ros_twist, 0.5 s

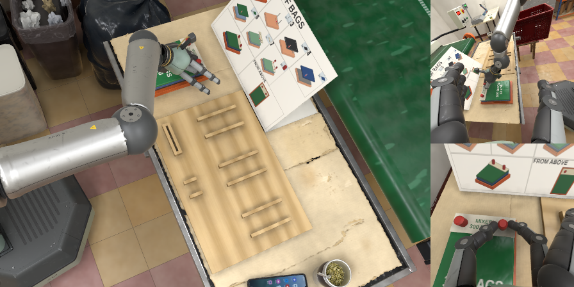R 750 -69 853, 72 -6 -69, -3 -100 6, 15, tips 0 -16 145, 23 103 129, 0 17 147, -23 102 129. L 566 140 1129, 2 -91 -41, -93 14 -35, 126, tips 0 76 145, 23 -74 147, 0 -74 147, -23 -74 147. Base. Camera 281 -616 2013, 29 24 -93, 82 -56 12

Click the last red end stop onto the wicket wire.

right_twist: {linear: {x: -0.002, y: 0.000, z: 0.011}, angular: {x: 0.00, y: 0.00, z: 0.00}}
right_gripper: {position: 0.000}
right_thumb: {thumb_x: 0.000, thumb_y: 0.011, thumb_z: -0.008}
right_index: {index_x: 0.000, index_y: -0.016, index_z: 0.013}
right_middle: {middle_x: 0.000, middle_y: -0.025, middle_z: -0.010}
right_ring: {ring_x: 0.000, ring_y: -0.017, ring_z: 0.014}
left_twist: {linear: {x: 0.000, y: 0.000, z: 0.000}, angular: {x: 0.00, y: 0.00, z: 0.00}}
left_gripper: {position: 0.126}
left_thumb: {thumb_x: 0.000, thumb_y: 0.000, thumb_z: 0.000}
left_index: {index_x: 0.000, index_y: 0.000, index_z: 0.000}
left_middle: {middle_x: 0.000, middle_y: 0.000, middle_z: 0.000}
left_ring: {ring_x: 0.000, ring_y: 0.000, ring_z: 0.000}
cmd_vel: {linear: {x: 0.000, y: 0.000}, angular: {z: 0.000}}
